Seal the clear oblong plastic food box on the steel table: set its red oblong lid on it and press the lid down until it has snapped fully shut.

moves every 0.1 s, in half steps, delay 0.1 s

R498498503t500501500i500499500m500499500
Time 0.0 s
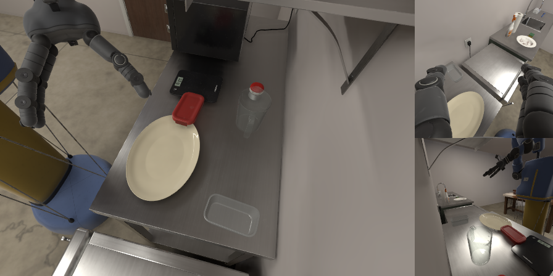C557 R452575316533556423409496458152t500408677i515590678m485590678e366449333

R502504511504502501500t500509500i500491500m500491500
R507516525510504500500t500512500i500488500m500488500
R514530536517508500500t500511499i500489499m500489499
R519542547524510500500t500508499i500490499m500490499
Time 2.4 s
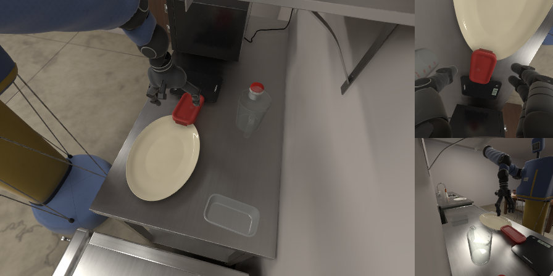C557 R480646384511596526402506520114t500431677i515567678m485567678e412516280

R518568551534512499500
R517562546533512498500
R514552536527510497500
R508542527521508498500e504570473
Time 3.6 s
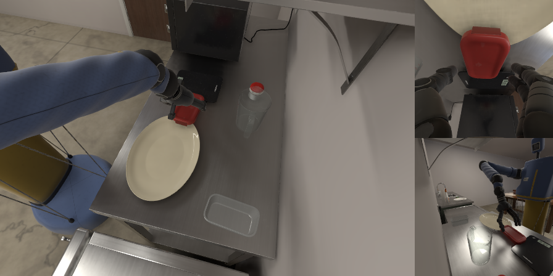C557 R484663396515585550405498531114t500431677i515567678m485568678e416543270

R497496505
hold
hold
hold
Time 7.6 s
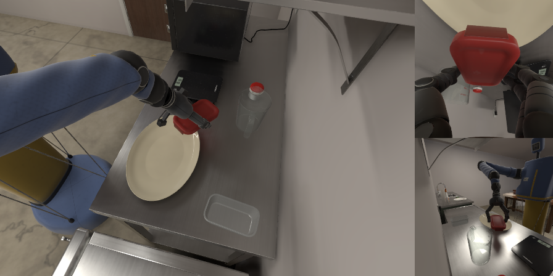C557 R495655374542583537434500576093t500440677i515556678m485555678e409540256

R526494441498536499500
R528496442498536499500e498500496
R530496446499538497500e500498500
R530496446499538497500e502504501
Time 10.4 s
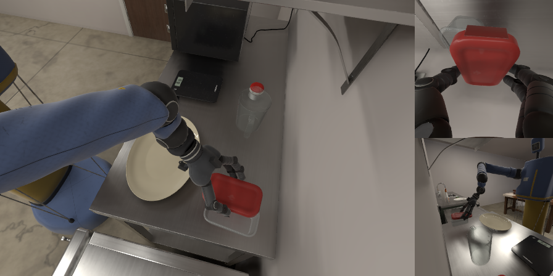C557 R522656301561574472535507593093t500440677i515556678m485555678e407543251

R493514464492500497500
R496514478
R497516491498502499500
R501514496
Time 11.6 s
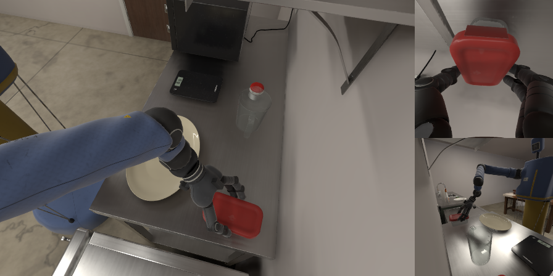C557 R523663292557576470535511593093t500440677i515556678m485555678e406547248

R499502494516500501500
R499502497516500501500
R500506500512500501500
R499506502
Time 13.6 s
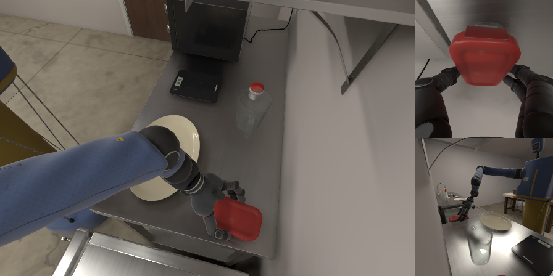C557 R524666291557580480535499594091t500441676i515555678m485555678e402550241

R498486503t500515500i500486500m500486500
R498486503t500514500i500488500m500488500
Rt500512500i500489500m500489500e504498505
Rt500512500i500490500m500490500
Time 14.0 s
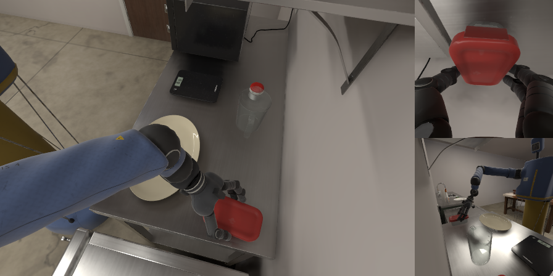C557 R523665291556580479535500594092t500440676i515555678m485555678e401549241

Rt500511500m500491500
Ri500491500
R498498503t500510500
R498504503m500492499
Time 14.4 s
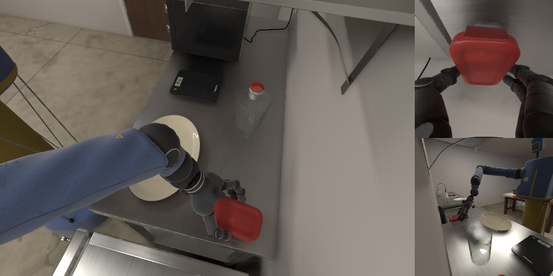C557 R523665291556580479535500594092t500440676i515555678m485555678e401549241

R498506503t500506500i500495500m500495500
Rt500501500i500499500m500499500
Rt500499500i500501500m500501500
R499498502t500498500i500503500m500503500
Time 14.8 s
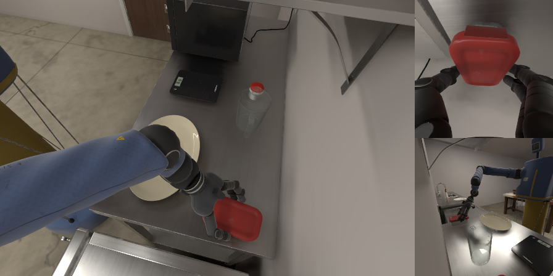C557 R523666291556580479535500594094t500439676i515556678m485555678e402549241

Rt500497500i500504500m500504500
Rt500495500i500506500m500507500
Rt500497500i500505500
Rt500499500
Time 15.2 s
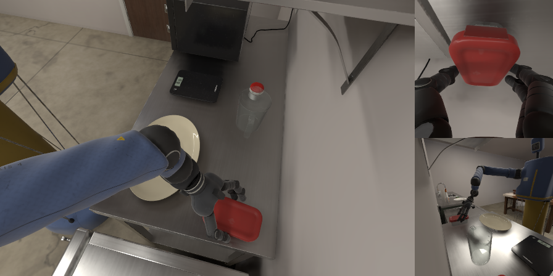C557 R523666291556580479535500594105t500434676i515562678m485562678e402550241

Rt500501500i500502500
hold
R498492503t500495500i500506500m500506500
R498480503t500493500i500507500m500508500
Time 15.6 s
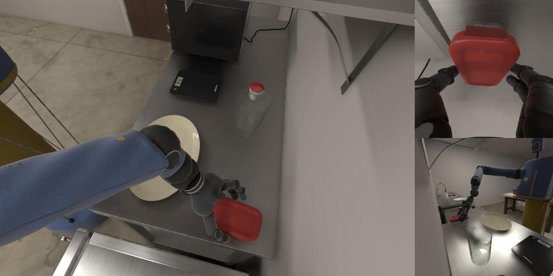C557 R523666291556580479535500594106t500435676i515563678m485563678e402550241

R496464502m500506500
R491446503e492474494
R479432505e487462491
R465418508e480456484
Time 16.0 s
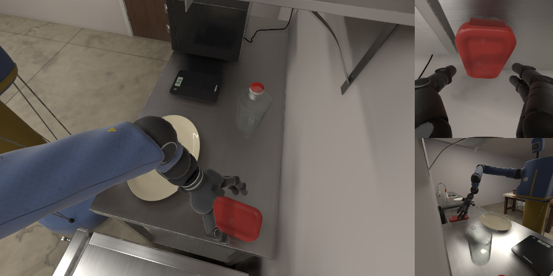C557 R522658291557580479535500594119t500428676i515570678m485570678e400546240

R454414510e475452480
R444422510e473454479
R444438510e475464480
R452452510e478474482
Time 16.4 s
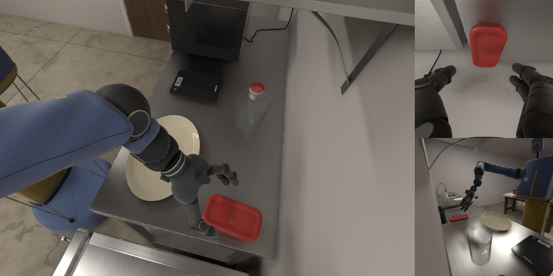C557 R511640292557580480534499594119t500428676i515570678m485570678e393533234

R463466508e485482490
R478484507
hold
hold
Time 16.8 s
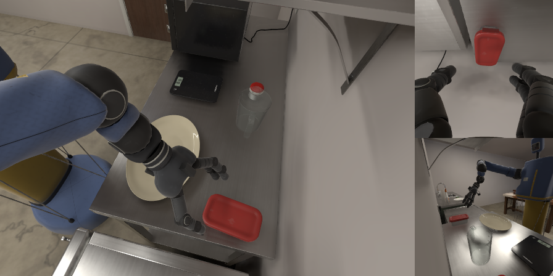C557 R506636293557580479535500594119t500428676i515570678m485570678e391530233

hold
hold
hold
hold
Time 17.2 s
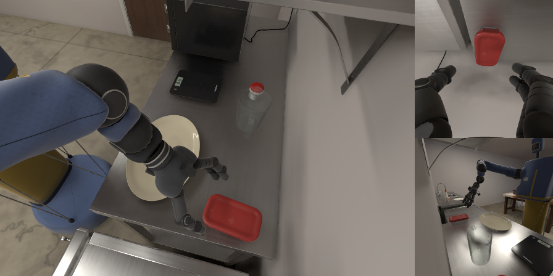C557 R506636293556580479535500594119t500428676i515570678m485570678e391530233

hold
hold
hold
hold
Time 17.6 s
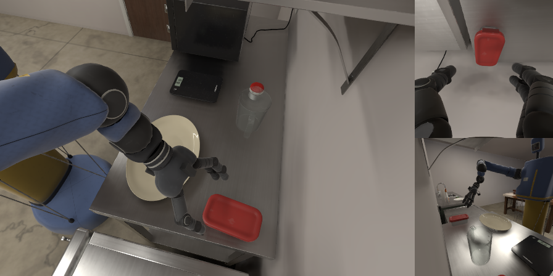C557 R506636293556580479535500594119t500428676i515570678m485570678e391530233

hold
hold
hold
hold
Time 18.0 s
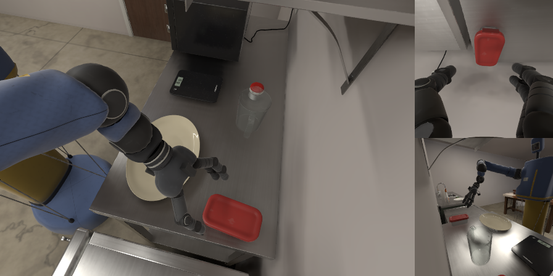C557 R506636293556580479535500594119t500428676i515570678m485570678e391530233

hold
hold
hold
hold
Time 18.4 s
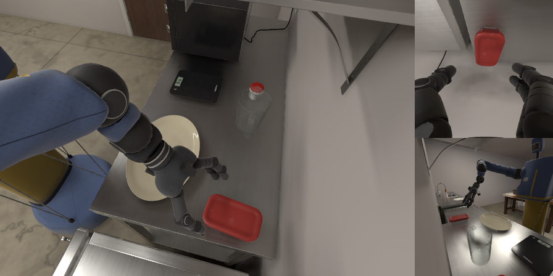C557 R506636293556580479535500594119t500428676i515570678m485570678e391530233

done
